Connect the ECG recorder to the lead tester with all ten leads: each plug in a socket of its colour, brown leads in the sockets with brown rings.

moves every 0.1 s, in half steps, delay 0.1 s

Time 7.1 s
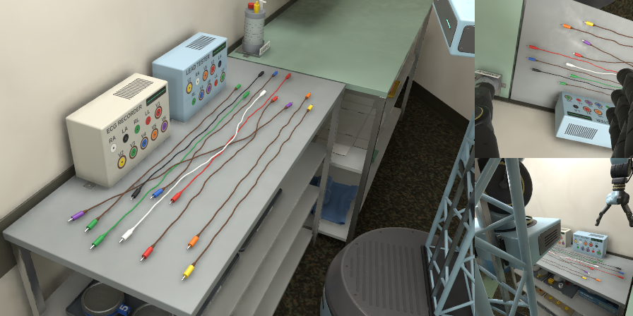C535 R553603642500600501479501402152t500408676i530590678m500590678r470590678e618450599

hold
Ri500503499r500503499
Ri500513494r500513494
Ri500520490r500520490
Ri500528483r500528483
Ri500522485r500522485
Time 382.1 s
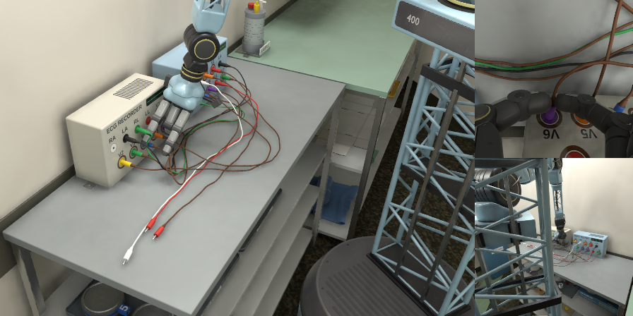C535 R467684546471596499469490406005t500484657i530614665m500512659r470617663e524509544

R506488497t500497501i500504496m500503501
R509480495
R515466488500496500500t500501500m500499500
R515454478500490500500r500501499
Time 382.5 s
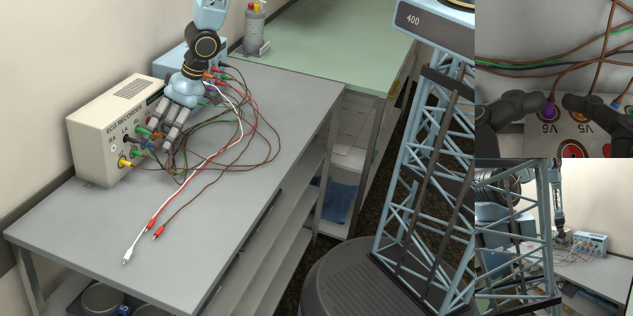C535 R468681546471596499469490405018t500478658i530624657m500519660r470622659e525505543

R511436458500478498500i500501500r500505496
R508424434498468498500r500510492
R502420405498456498500r500520485
R499422377496444497500r500526481
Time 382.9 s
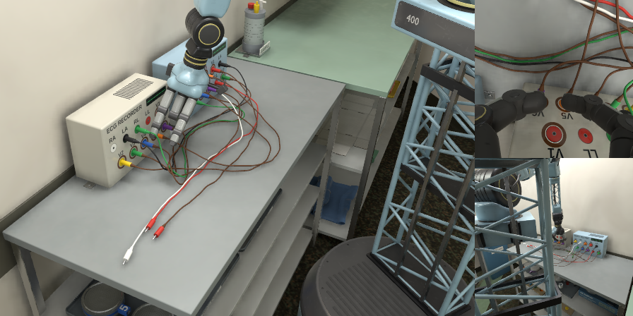C535 R470672540473596498480492402016t500479658i530626656m500519660r470600675e529497542

R499434349494430497500r500547468
R501448333492422499500r500569459
R501468314488418500500r500596446
R509496507500506502500r500619443 B500500500
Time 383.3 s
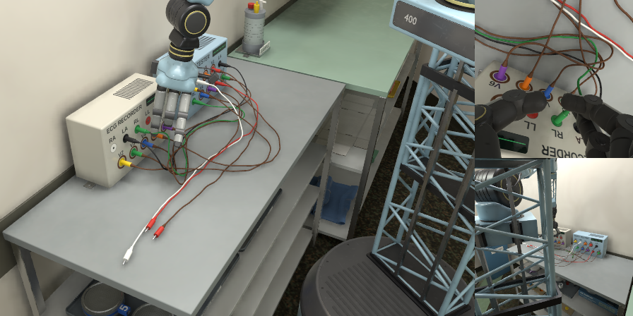C535 R466662519482598495514498401016t500479658i530625657m500519660r470516687e530493539

Rr500646440
Rr500648437
R516494480r500611436
Rt500502497r500597435
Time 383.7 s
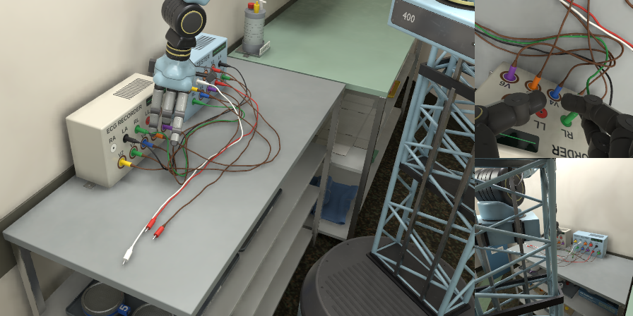C535 R466663528482598502499501400017t500479660i530625657m500519660r470552690e530492534

R510492465r500598434
R508494469t500498502r500598436
R509492463r500601426
R509492461r500596433
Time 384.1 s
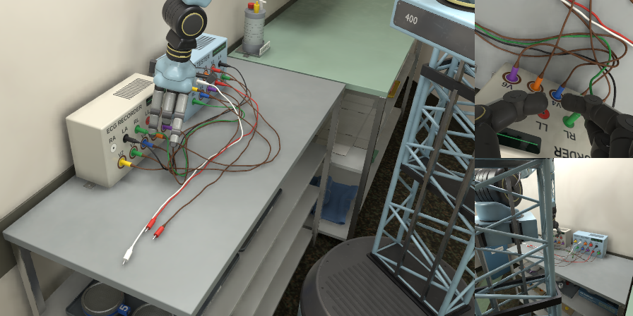C535 R466663529482598503498503400016t500480657i530625657m500519660r470555689e530492534

R507492461r500598428
R508494465r500595434
R508494465
R507494463r500596429
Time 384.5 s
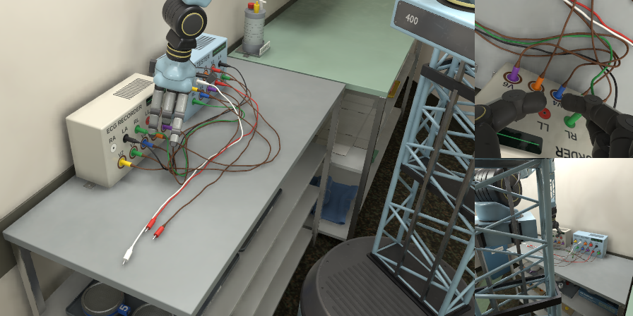C535 R466663530481598503498503400017t500479658i530625657m500519660r470558689e530493535

R507494463r500591436
Rr500594430
R509488463r500589438
R513482460r500592431
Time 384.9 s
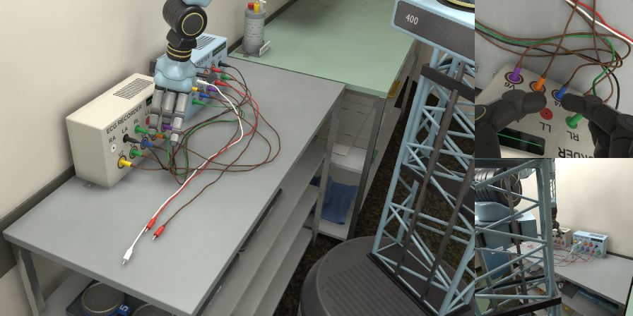C535 R466663530481598503498502400017t500479658i530625657m500519660r470560688e530493536

R515476458r500590435
R519468455r500591433
R524458455r500592430
R528450454
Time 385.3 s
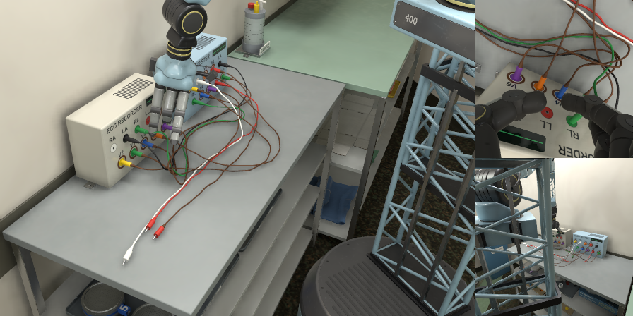C535 R466662530482598504497504400017t500479658i530625657m500519660r470560688e531491534

R532442454r500592433
R507492495500500502500r500593430
R506500497
R506518517r500518480
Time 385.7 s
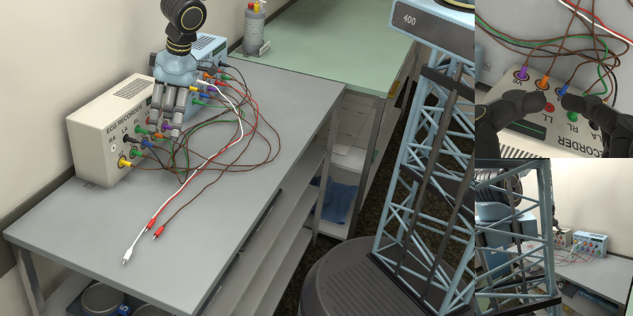C535 R468657525483598510495509401017t500479658i530625657m500519660r470636645e532488524

R495516525492496501500r500493507
R500502516r500491510
R504494499r500491510
R499488478498492500500r500496504
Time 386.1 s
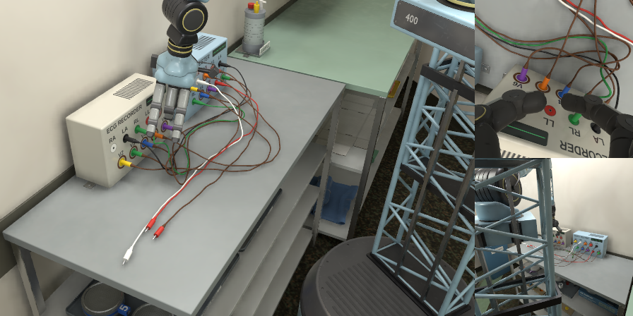C535 R468659530483598508495507400017t500479658i530625657m500519660r470627655e532489530

R495480464498484500500
R496480436498472500500
R494490408496460501500
R489510382496450499500
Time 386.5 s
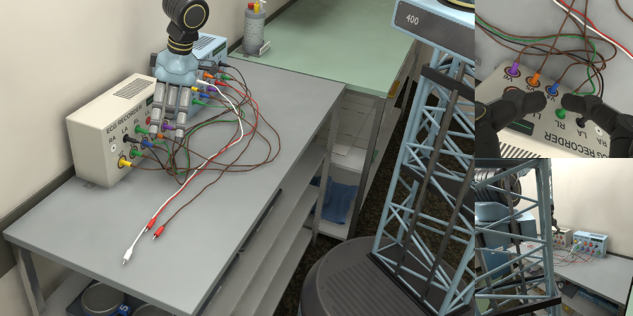C535 R468656521482598504510506401017t500479658i530625657m500519660r470625657e533487530

R484520373496444497500
R485524363496440497500
R484526361494440497500
R482530361494442497500
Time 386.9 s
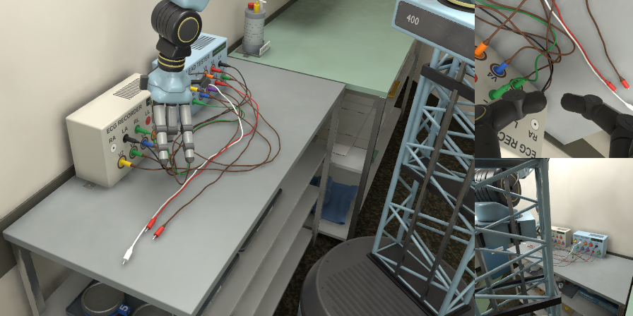C535 R465659498484599497543504410017t500479658i530625657m500519660r470625657e529493529

R481532365494442497500
R481534365496442497500
R481538367497440494500
R482540371497442494500
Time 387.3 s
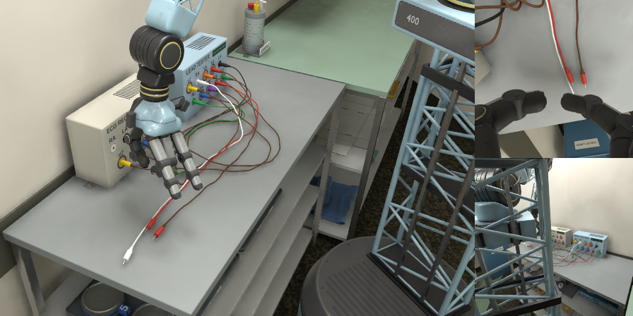C535 R461666470491599488576500435017t500479658i530625657m500519660r470625657e522509529

R483542381498446496500
R487538401498454498500
R494532418498462498500
R495526444498472498500
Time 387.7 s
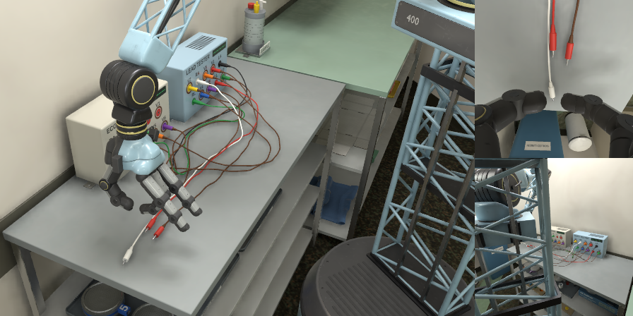C535 R458675443501599486596495472017t500479658i530625657m500519660r470625657e515534519

R497522464500482500500
R498512482500492502500
hold
R500500500
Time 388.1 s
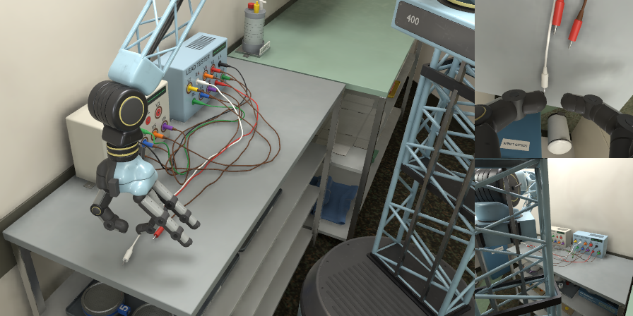C535 R457679436503599486598495483017t500479658i530625657m500519660r470625657e514539515

hold
hold
hold
R498518502500496500500
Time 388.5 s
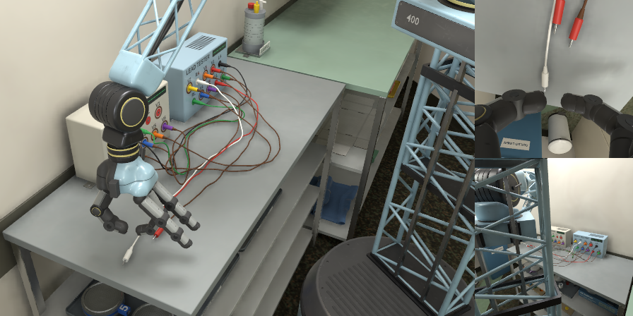C535 R457679436502599486598495483017t500479658i530625657m500519660r470625657e514539515

R496538502500490500500
R496554502500488500500
R496554502500488500500
R498548502500492500500
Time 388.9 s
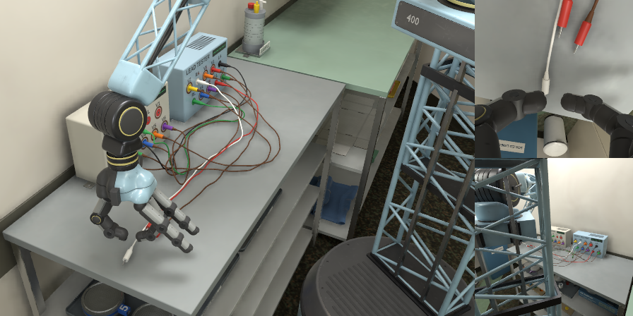C535 R457685437503599486599495489017t500479658i530625657m500519660r470625657e514545514

R498538502
R498526500
R500516500
R500508500
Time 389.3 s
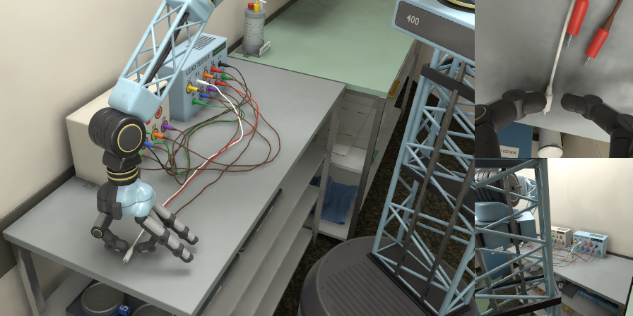C535 R456693437504599486600495492017t500479658i530625657m500519660r470625657e513552513

R500502500
hold
hold
hold
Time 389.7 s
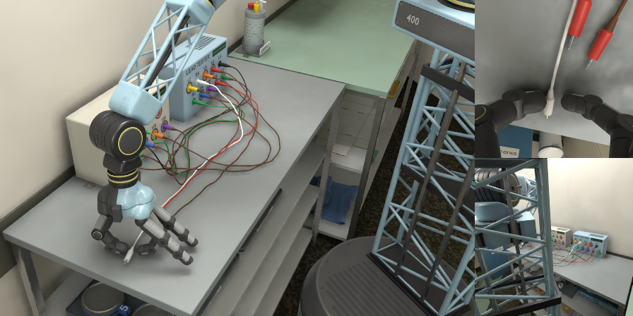C535 R456694437504599486600495492017t500479658i530625657m500519660r470625657e513553513

R494500501
R490502503502500500500
R492508503e500516498
R496512501e498514500
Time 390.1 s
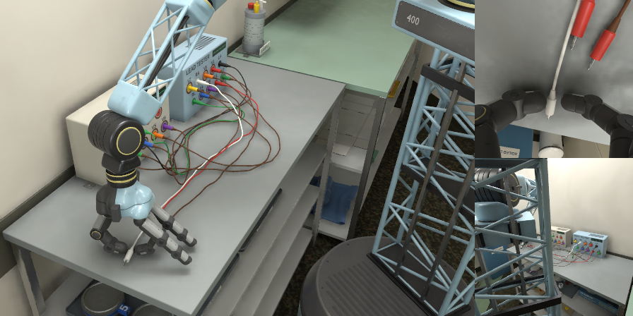C535 R455695437504599487600495492017t500479658i530625657m500519660r470625657e514555512

Re501512504
hold
hold
hold
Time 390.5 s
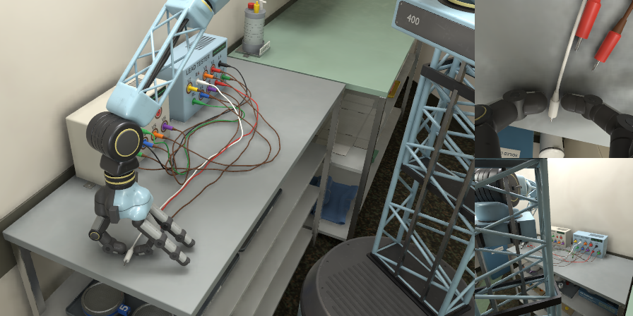C535 R454695437504599487600495492015t500480657i530625657m500519660r470625657e514555513

Rt500502501m500496500
Rt500503501m500495500
Rt500503501m500495500
Rt500503501m500495500
Rt500503501m500495500
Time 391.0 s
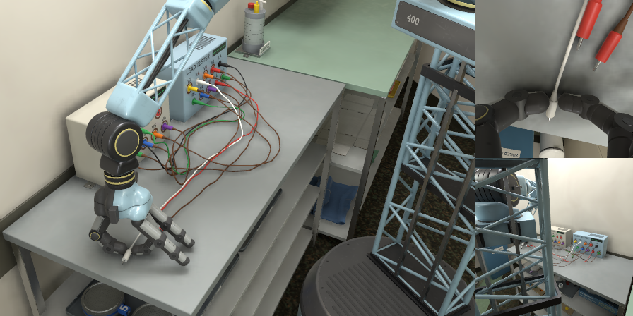C535 R454695437503599487600496492008t500483657i530625657m500514660r470625657e514556513

Rt500501500i500499501m500496498r500499500
Rt500500499i500498502r500498502
Rt500502499i500497502m500494497r500496503
Ri500497502m500495498r500496504
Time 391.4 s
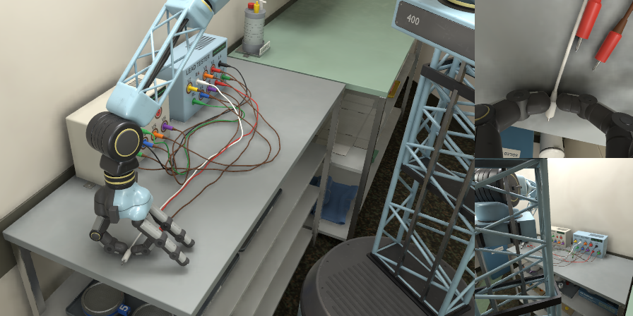C535 R454695437503599487600495492006t500483656i530624658m500513660r470624658e514556513

hold
Ri500497503m500495498r500497502
Rt500503499i500496503m500494497r500499500
R504504501
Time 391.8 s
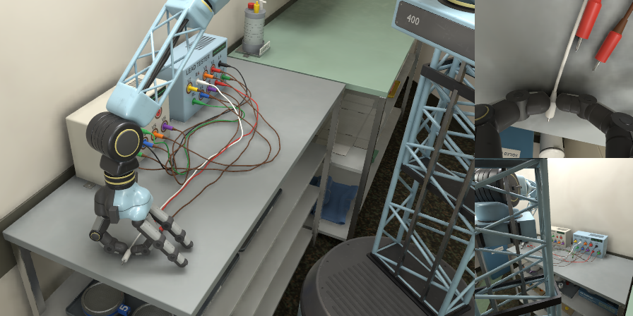C535 R454695437503599487600496492006t500483657i530621661m500512660r470618662e514556513

R504500501t500504499m500493497r500498502
R502494500i500498502m500492496r500497503
R500486500t500505498i500498502r500496503
R500478500t500506497i500496503m500491495r500497502
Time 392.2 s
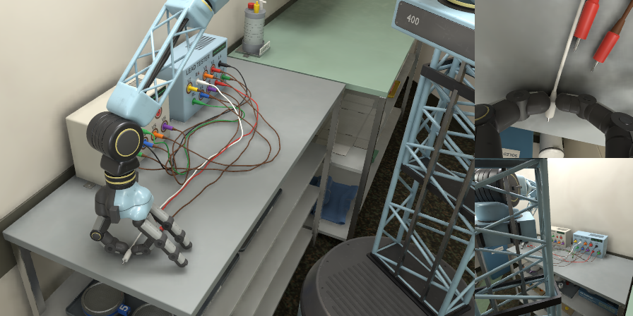C535 R455695437504599487600495492005t500484657i530617663m500512660r470618663e513555513

R500476500i500495504m500490495r500496502
R500480500t500507497i500494504r500494504
Ri500494504m500489494r500492505
Rt500508496m500488494r500493504
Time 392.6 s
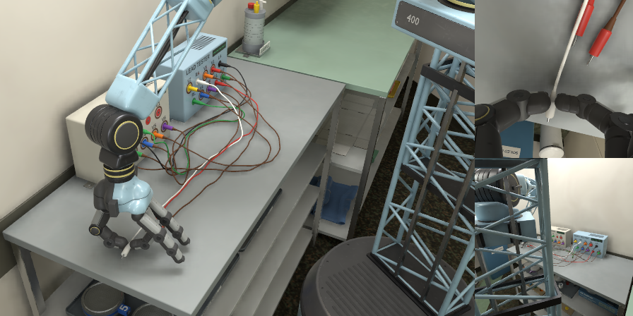C535 R455691437504599487600495492004t500484657i530611668m500511659r470611667e513551514

Ri500495503m500487493r500494504
Rt500509495i500495503r500495503
Ri500495503m500486493r500495503
Rt500510495i500495502m500485492r500495502
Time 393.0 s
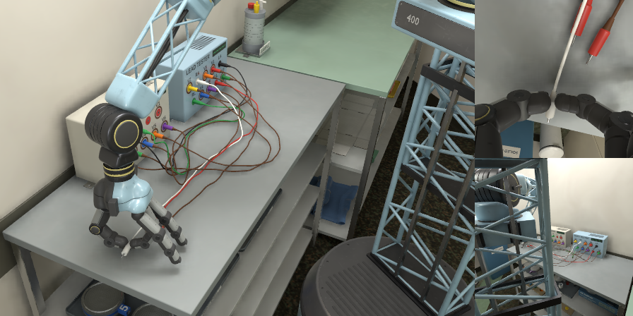C535 R455691437504599487600495492003t500484657i530605671m500511659r470604672e513551514

hold
Rt500511494i500495502m500484491r500496502
Rt500511493i500495502m500483490r500497502
hold
Ri500497502r500497502
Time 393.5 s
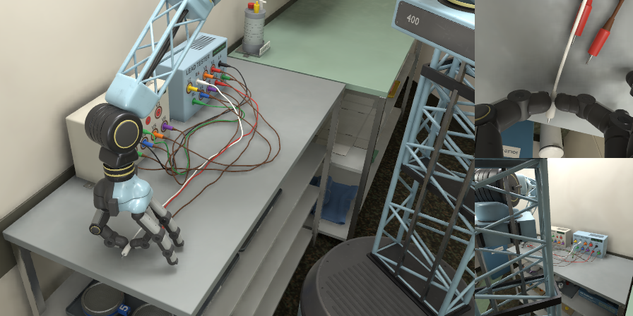C535 R455691437504599487600495492003t500485658i530597675m500511660r470597675e513551514

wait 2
Ri500514492r500515492
Ri500522487r500522487
Ri500521486r500521486
Ri500518486r500517487
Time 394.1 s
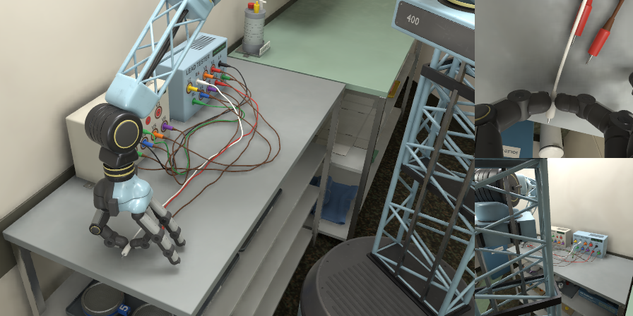C535 R455691437504599487600495492003t500485658i530612667m500511660r470612667e513551514

Rr500512490
Ri500507494
hold
hold
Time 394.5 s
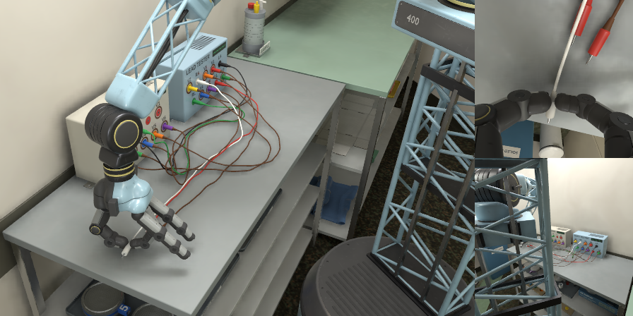C535 R455691437504599487600495492003t500485658i530625656m500511660r470626656e513551514

hold
R501484506500510500500
R502468512500520500500
R501460522500530502500
R502464530500538502500
